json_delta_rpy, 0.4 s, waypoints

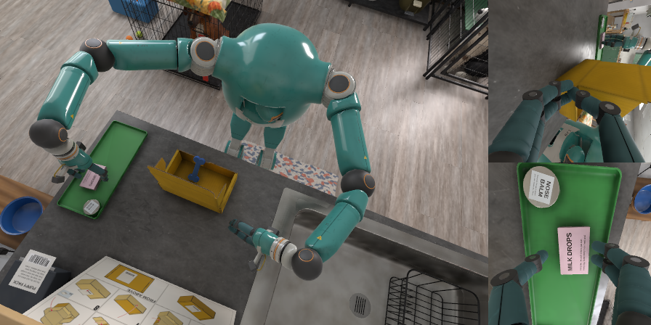R 548 -473 36, 9 1 -100, 3 -100 0, 66, tips 0 -42 146, 12 41 147, -12 41 147. L 589 17 88, -26 -80 -53, -17 -51 85, 0, tips 0 5 144, 12 -3 146, -12 -3 146. Base. Camera 709 18 829, -40 -3 -92, -25 97 8

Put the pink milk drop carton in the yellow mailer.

{"right": {"position": {"x": -0.2, "y": -0.5, "z": -16.8}, "rotation": {"roll": 0.0, "pitch": -0.1, "yaw": -0.1}, "grip": 0.53, "thumb": {"thumb_x": 0.0, "thumb_y": -0.1, "thumb_z": 0.0}, "index": {"index_x": 0.0, "index_y": 0.1, "index_z": 0.0}, "middle": {"middle_x": 0.0, "middle_y": 0.2, "middle_z": 0.0}}, "left": {"position": {"x": -0.2, "y": 0.1, "z": 0.0}, "thumb": {"thumb_x": 0.0, "thumb_y": -1.9, "thumb_z": -0.8}, "index": {"index_x": 0.0, "index_y": 1.5, "index_z": -0.7}, "middle": {"middle_x": 0.0, "middle_y": 1.9, "middle_z": -1.2}}}
